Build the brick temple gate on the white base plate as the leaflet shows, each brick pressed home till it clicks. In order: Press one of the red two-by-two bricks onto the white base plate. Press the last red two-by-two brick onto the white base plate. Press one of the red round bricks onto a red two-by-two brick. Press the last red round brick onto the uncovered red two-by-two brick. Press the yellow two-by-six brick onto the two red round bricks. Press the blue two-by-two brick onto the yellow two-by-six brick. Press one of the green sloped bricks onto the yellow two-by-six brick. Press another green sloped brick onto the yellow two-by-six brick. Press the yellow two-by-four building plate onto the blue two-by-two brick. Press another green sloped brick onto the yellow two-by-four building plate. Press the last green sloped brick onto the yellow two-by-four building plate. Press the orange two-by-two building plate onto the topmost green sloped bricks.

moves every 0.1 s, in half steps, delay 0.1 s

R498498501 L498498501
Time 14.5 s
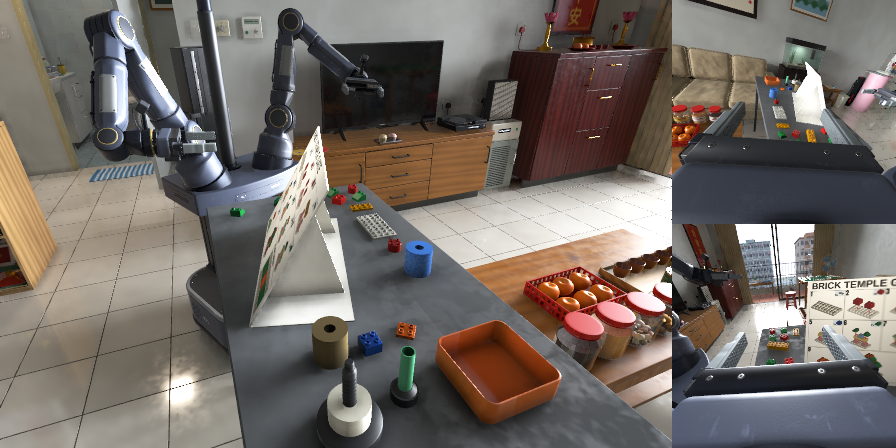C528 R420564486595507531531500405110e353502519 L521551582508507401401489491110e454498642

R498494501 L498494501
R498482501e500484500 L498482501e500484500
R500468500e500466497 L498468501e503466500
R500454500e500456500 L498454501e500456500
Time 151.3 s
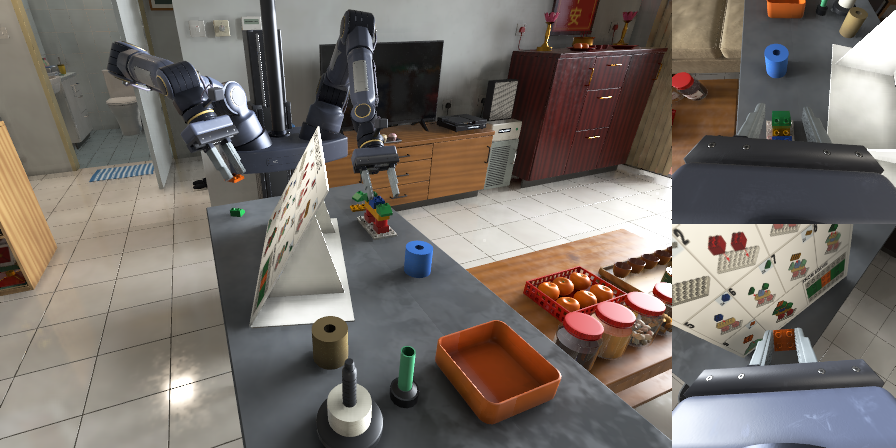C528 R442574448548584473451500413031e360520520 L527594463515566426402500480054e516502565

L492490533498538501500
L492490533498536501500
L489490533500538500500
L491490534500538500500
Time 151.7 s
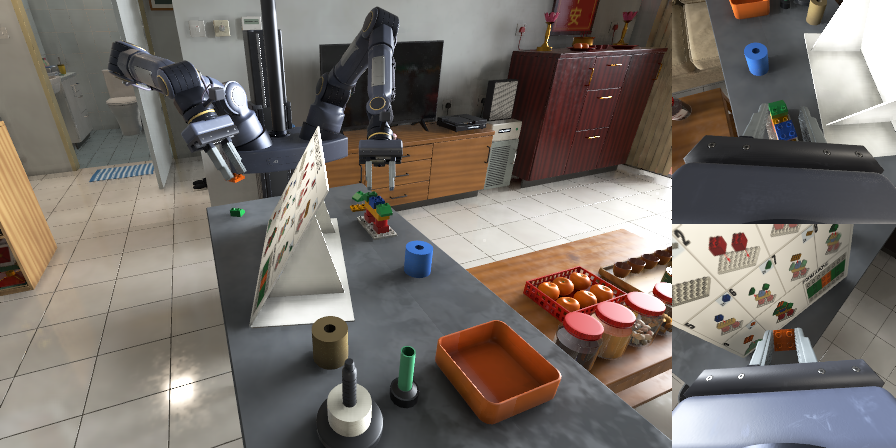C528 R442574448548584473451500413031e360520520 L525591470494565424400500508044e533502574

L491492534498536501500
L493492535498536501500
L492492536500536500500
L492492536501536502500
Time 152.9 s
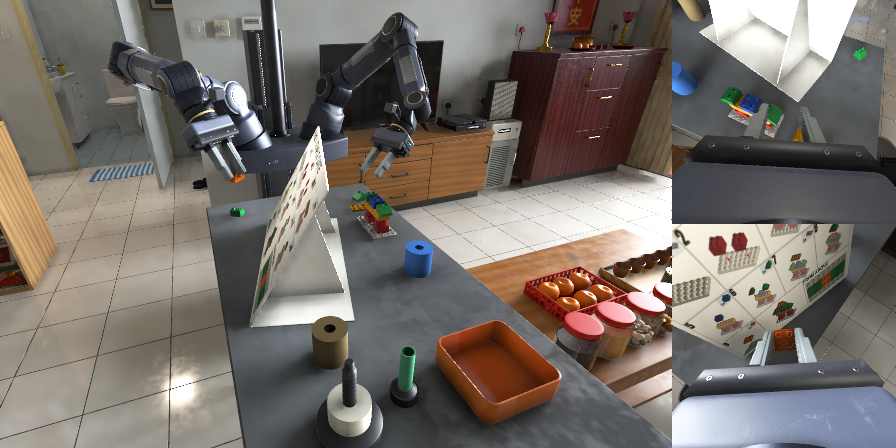C528 R442574448548584473451500413031e360520520 L519590493440565453439500579044e548506584

L494526539500536500500
L491538539498536501500
L488560534498534501500
L487576527500528500500
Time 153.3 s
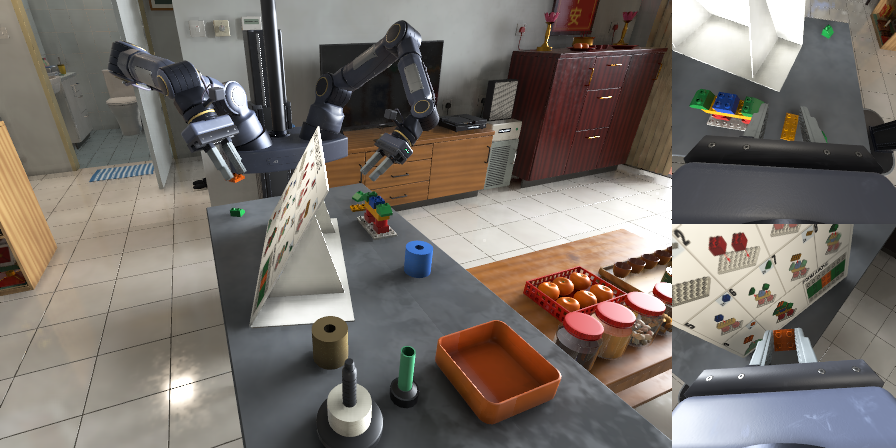C528 R442574448548584473451500413031e360520520 L518596501429564471463500593044e550513581

L487570517500518500500
L489552508
L495526504
hold
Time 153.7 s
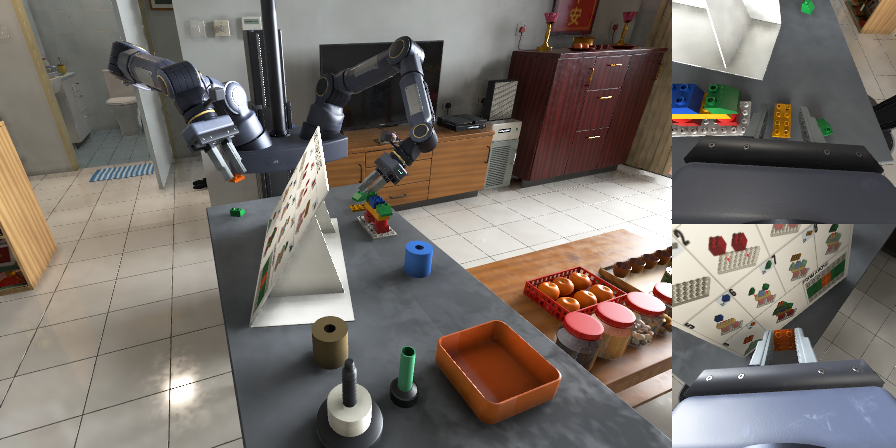C528 R442574448548584473451500413031e360520520 L515610504425564482477500597044e552523575

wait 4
L498498501
hold
hold
hold
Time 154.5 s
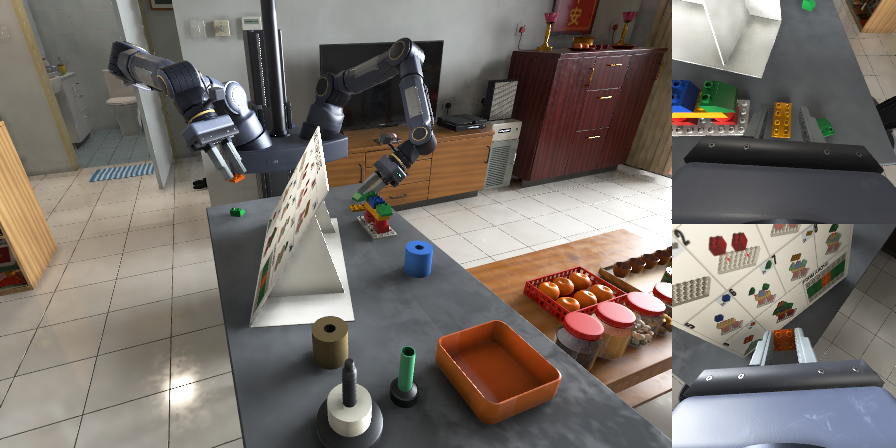C528 R442574448548584473451500413031e360520520 L515611504425564482476500597044e552523575

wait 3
L497516500e502518493
L493534498502500499500e503530488
L492540499
L493534500
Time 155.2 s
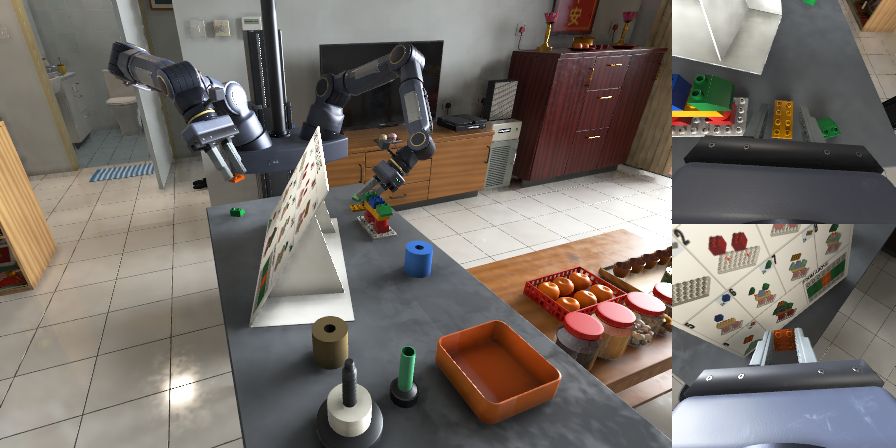C528 R442574448548584473451500413031e360520520 L514616504426564482476500597044e552526574

L497518502
hold
hold
L501500502500500500460
L501500502500500500460
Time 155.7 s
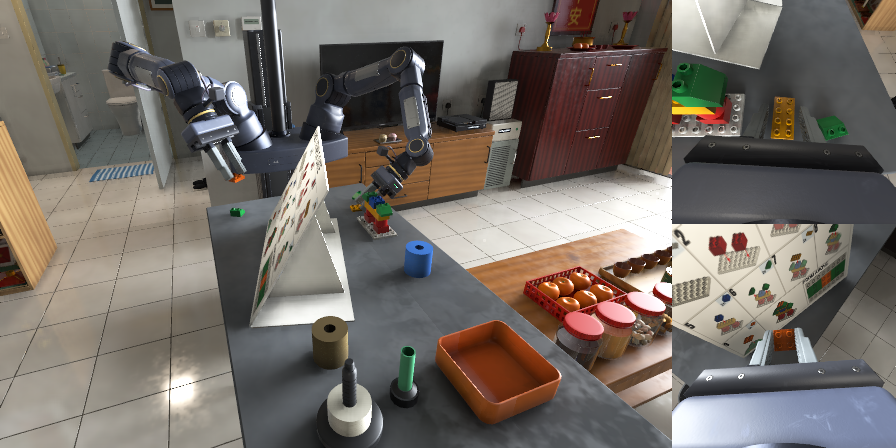C528 R442574448548584473451500413031e360520520 L513619504426565482476500597044e553529573

L500500503500500500460
hold
hold
L500498500500500500469
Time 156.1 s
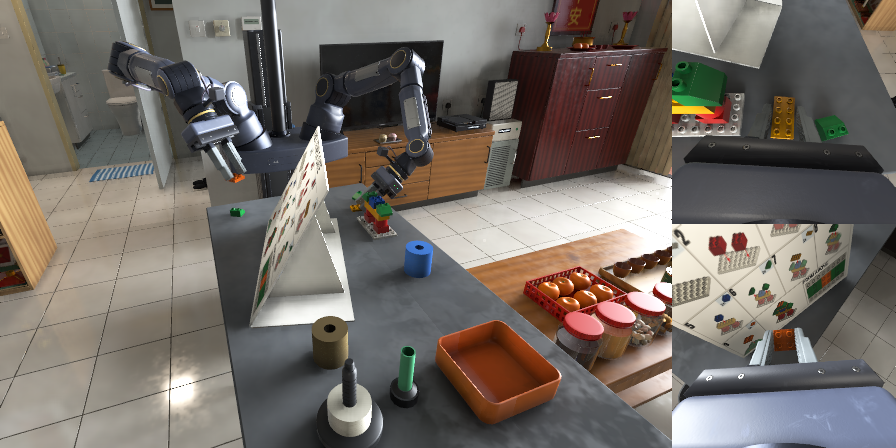C528 R442574448548584473451500413031e360520520 L514620504426565482476499597031e553529573

hold
L500498503
hold
hold
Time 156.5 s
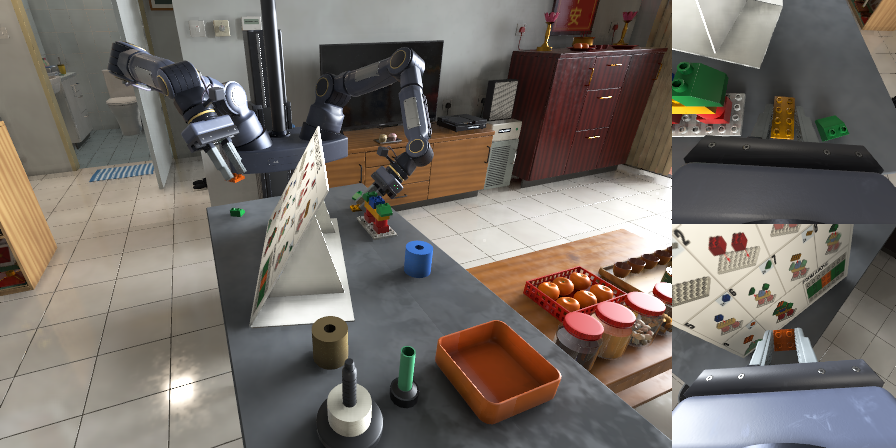C528 R442574448548584473451500413031e360520520 L513620504426565482476499597031e553529572

hold
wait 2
L498470501
L494442499498494501500
L484434495500482500500
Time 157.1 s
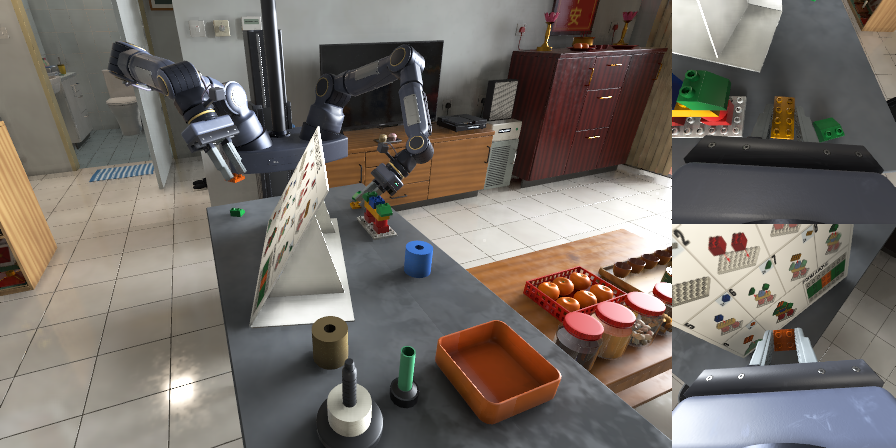C528 R442574448548584473451500413031e360520520 L513615503426564482475500597031e552528573

L473440490500470500500
L469446488500464500500
L472454489500462500500
L479462488500462500500
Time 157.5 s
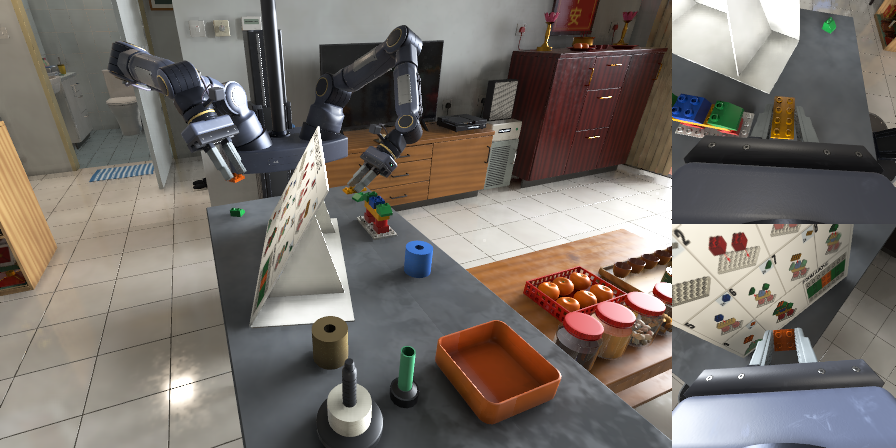C528 R442574448548584473451500413031e360520520 L508603501432565465454499589031e550515579

L486468488498462501500
L492474486498462501500
L501480487500464500500
L503482488500464500500
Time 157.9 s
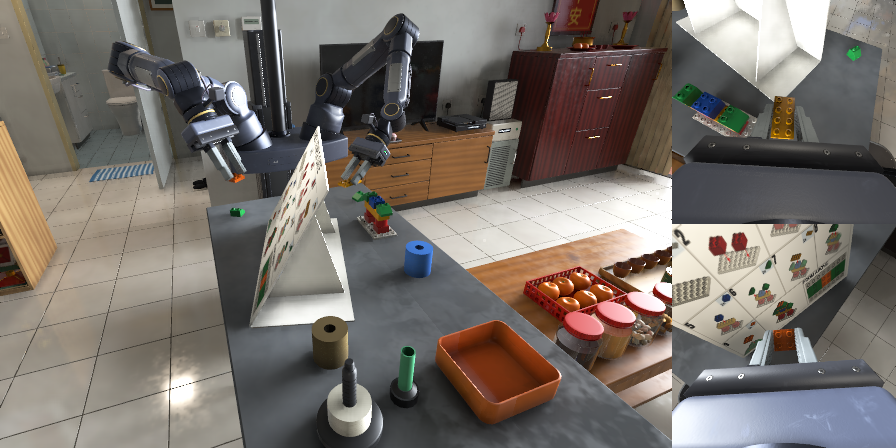C528 R442574448548584473451500413031e360520520 L505597498444564447431499572031e548507585

L506484488499462498500
L511486487499460498500
L513488488500462500500
L516490488500464500500
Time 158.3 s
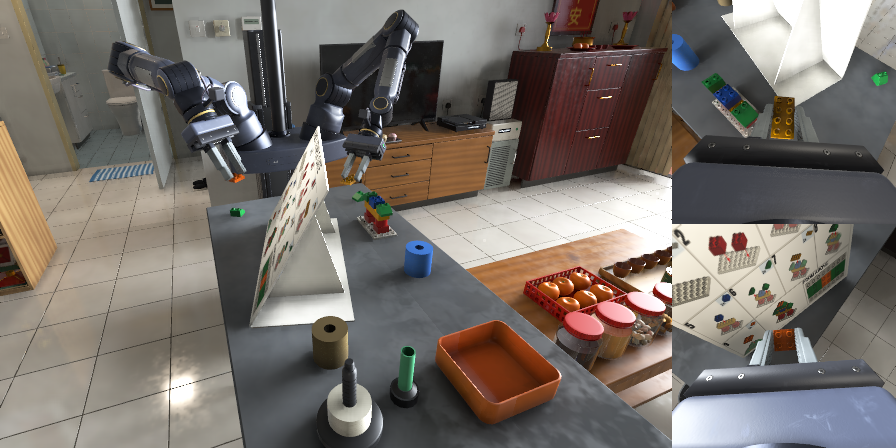C528 R442574448548584473451500413031e360520520 L507594494462564434413500549031e549504589

L517492490500462500500
L519494489500462500500
L519494489499462498500
L519494489499462498500e508520487
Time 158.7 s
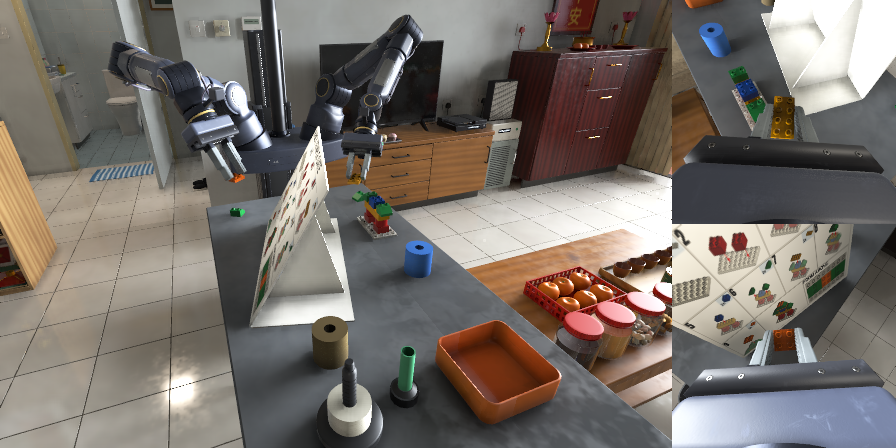C528 R442574448548584473451500413031e360520520 L510593492479565427404499527031e552507590

L520496490498462501500e499512481
L520496490498462501500e492510476
L522498489499462498500e487510472
L521500487499462498500e483512467
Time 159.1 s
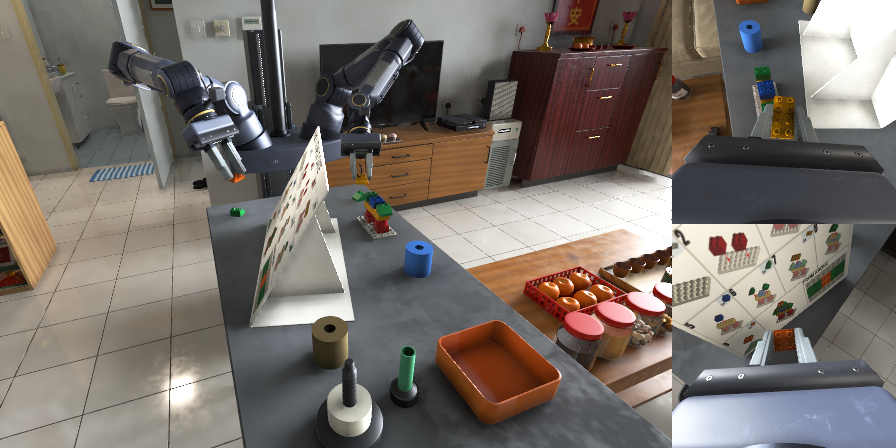C528 R442574448548584473451500413031e360520520 L515592489504564423400499494031e553511586

L521502487500464500500e482512466
L518508487500472500500e486516468
L515512487500480500500e491520472
L508508494500490500500
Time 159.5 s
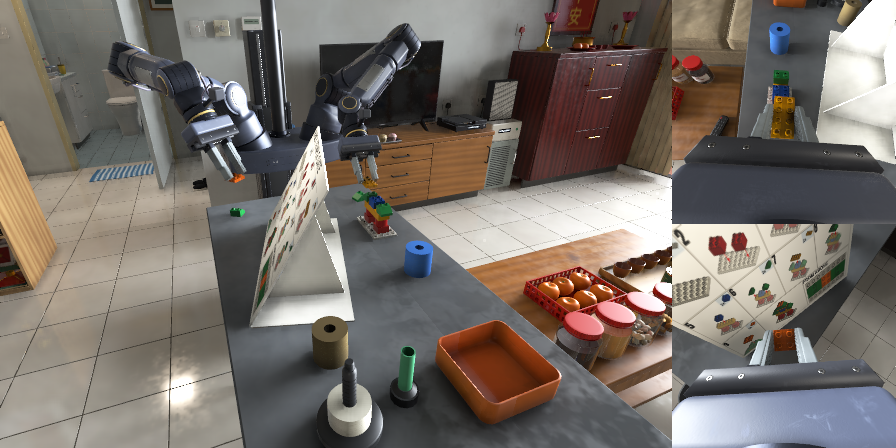C528 R442574448548584473451500413031e360520520 L519594486522564427404500471031e550513580

hold
hold
hold
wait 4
L509500478
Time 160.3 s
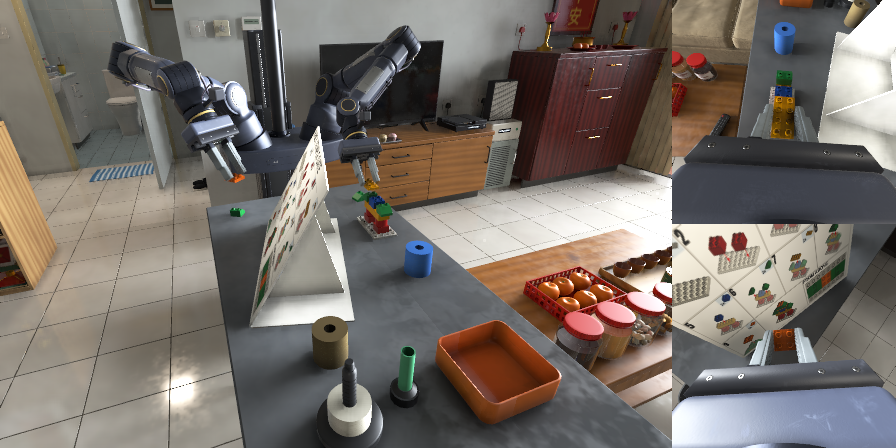C528 R442574448548584473451500413031e360520520 L520594485524564427405500468031e549515578

L518502457503498500500
L519504451
L515502459
L511506472
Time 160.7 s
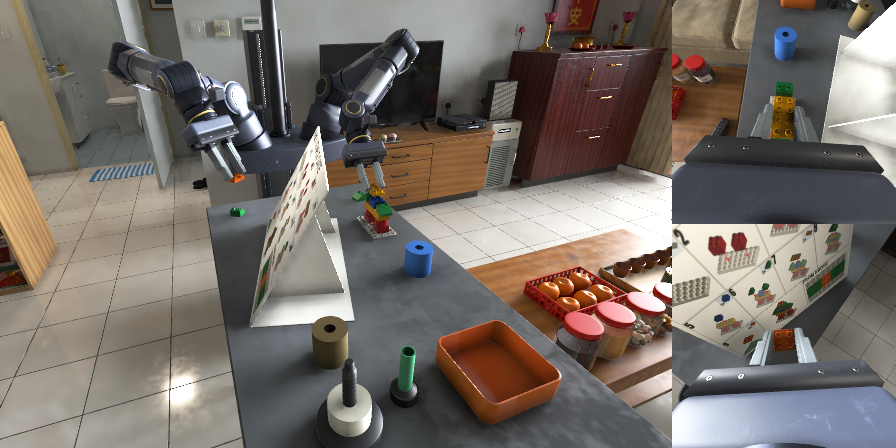C528 R442574448548584473451500413031e360520520 L523595476525565428405500468031e547517575

L508510484
L502508493
L502502499
hold
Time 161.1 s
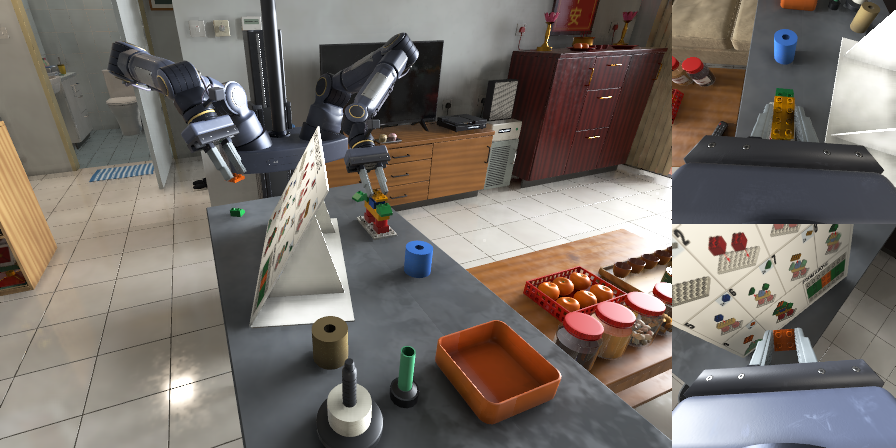C528 R442574448548584473451500413031e360520520 L524597472525565428405500468031e547520572

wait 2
L500500503501500502500
L500502503
L501504502
L501506502
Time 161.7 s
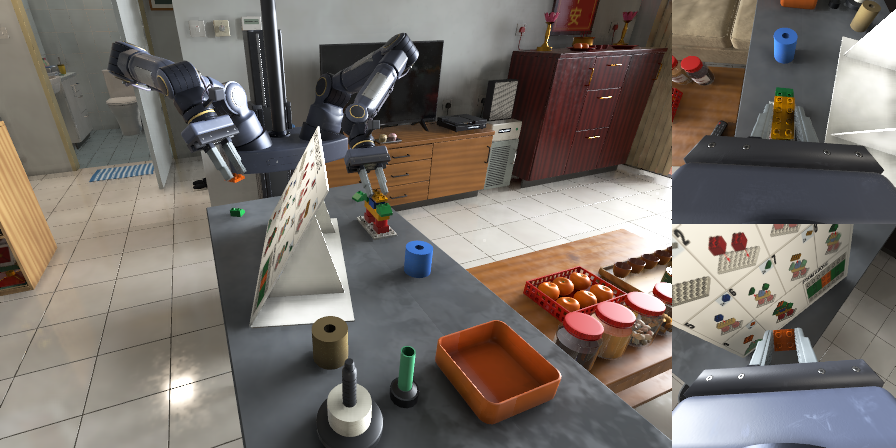C528 R442574448548584473451500413031e360520520 L524597473524566429405500468031e547520572

L500508503
L501510504
L501518504
L501524504
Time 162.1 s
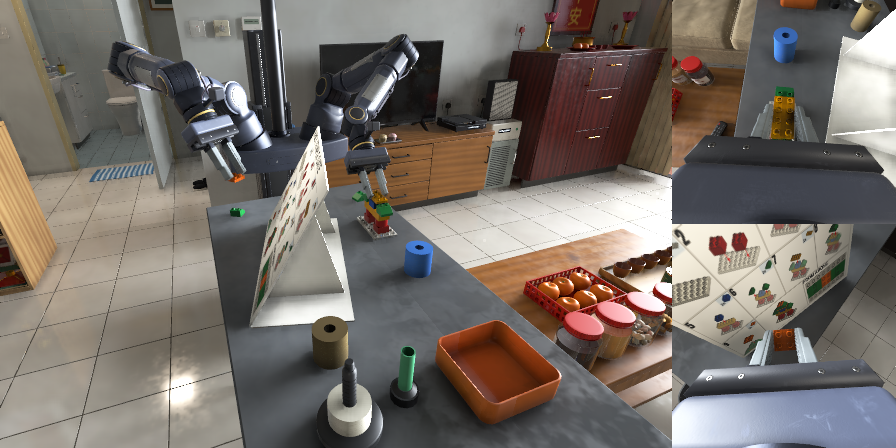C528 R442574448548584473451500413031e360520520 L524598472524565428405500468031e547521572

L500520503
hold
hold
L501508504
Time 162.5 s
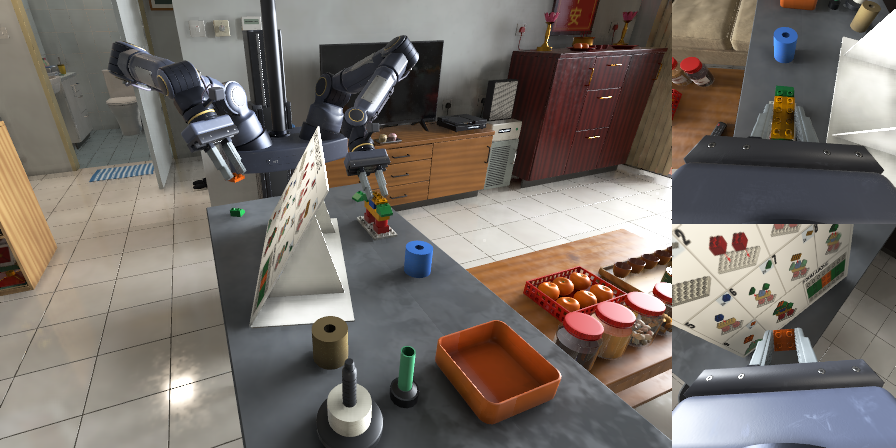C528 R442574448548584473451500413031e360520520 L524599472525564427405500468031e547522571

L501500504504500502523
L501498504
hold
L500496503500500500500
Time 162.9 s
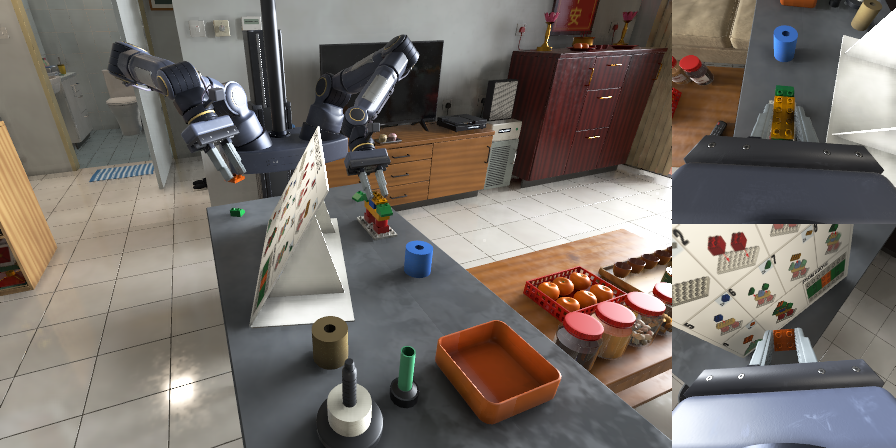C528 R442574448548584473451500413031e360520520 L524599472524565428405499468031e547521572

hold
hold
hold
hold
L501496502
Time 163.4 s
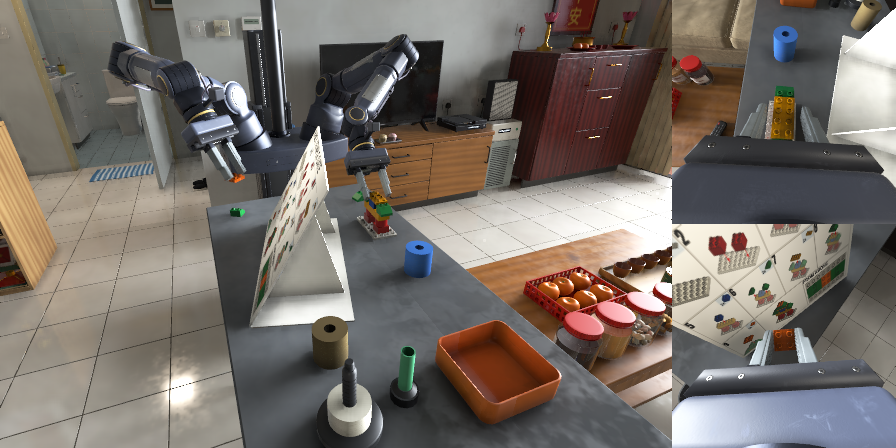C528 R442574448548584473451500413031e360520520 L524599473524565428405500468054e547521572

L500474497500502500500
L499452496500506500500
L496454511500518500500
L493466530500530500500
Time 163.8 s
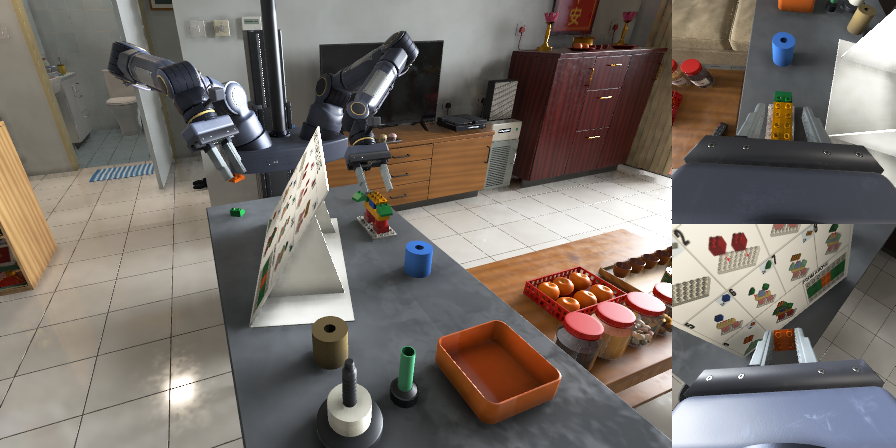C528 R442574448548584473451500413031e360520520 L524594472523566428405500470054e546517573

L493482545500538500500
L492492550498538501500
L492496550498536501500
L492498550500538500500
